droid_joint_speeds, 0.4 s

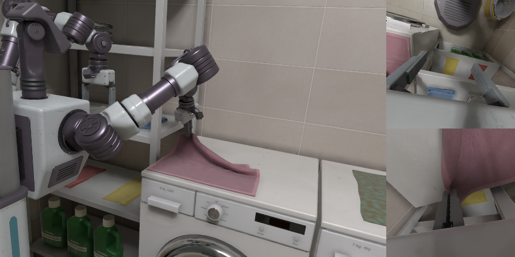R joints -46 147 51 97 -67 20 73, 576 -261 79, 26 -2 -97, -94 23 -25, 3. L joints 155 10 -100 114 -57 58 -154, 309 -10 209, 0 0 -100, 0 100 0, 104. Torso joints 544. Camera -540 -722 445, 90 36 -26, 39 -92 8

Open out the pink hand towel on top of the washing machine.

[-0.46, -0.02, 0.27, -0.26, -0.05, -0.33, 0.04, 1.00, 0.00, 0.00, 0.01, 0.01, 0.00, 0.00, 0.01, 0.00, 0.000]
